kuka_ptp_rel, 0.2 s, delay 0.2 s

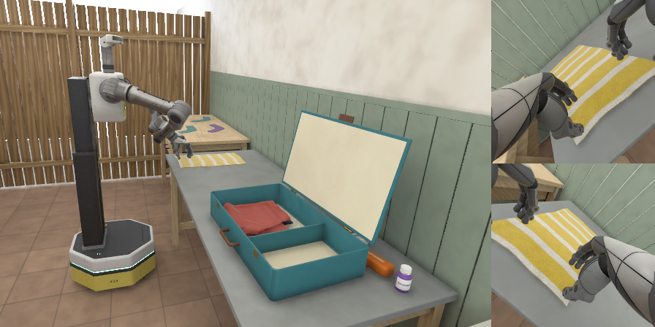R joints 67 45 -117 128 2 -74 119, 480 -89 67, 6 1 -100, 98 19 6, 50, tips 13 18 134, 25 84 136, 7 84 136, -11 84 131. L joints 47 46 -94 128 0 -80 99, 476 92 67, 7 -1 -100, -98 16 -7, 49, tips 13 -18 134, 25 -83 135, 7 -83 136, -11 -84 132. Torso joints 790. Base. Camera 185 -2140 685, 32 90 -30, 95 -32 5

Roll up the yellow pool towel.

R: PTP_REL {A1 -0.49, A2 -0.78, A3 -0.71, A4 -1.07, A5 -0.57, A6 0.03, A7 1.00}
R: GRIP(49.8)
L: PTP_REL {A1 -0.68, A2 -0.32, A3 -0.11, A4 -1.00, A5 -0.10, A6 0.67, A7 0.32}
L: GRIP(49.2)
SET_torso({t1 -1.3})
